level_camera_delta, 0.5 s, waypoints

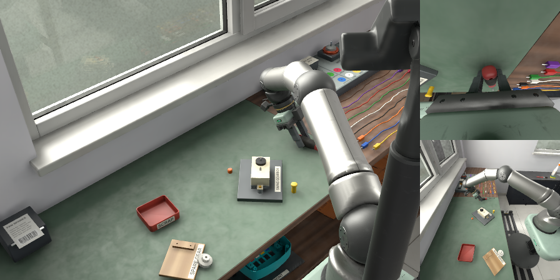R 244 1009 1274, 43 84 -33, 61 0 79, 30. Base. Camera 1026, -3 61 79, 100 6 0

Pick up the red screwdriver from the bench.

R474450505512522512496 B500500500
